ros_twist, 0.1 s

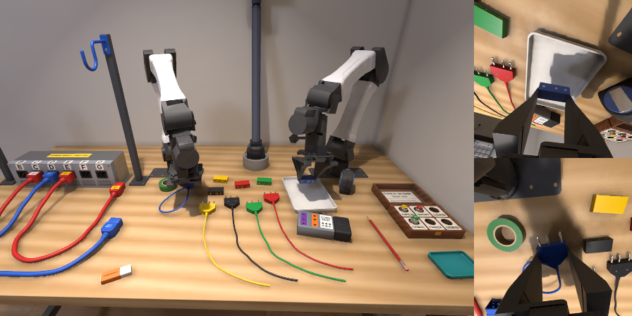R 186 -222 39, -8 0 -100, -12 99 1, 47. L 186 155 59, 29 -2 -96, -15 99 -7, 49. Camera 860 -32 477, -89 -4 -46, -4 100 -2

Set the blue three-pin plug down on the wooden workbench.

right_twist: {linear: {x: 0.005, y: 0.002, z: -0.002}, angular: {x: 0.00, y: 0.00, z: 0.00}}
right_gripper: {position: 0.037}
left_twist: {linear: {x: 0.004, y: -0.004, z: 0.001}, angular: {x: -0.02, y: -0.02, z: 0.00}}
left_gripper: {position: 0.039}
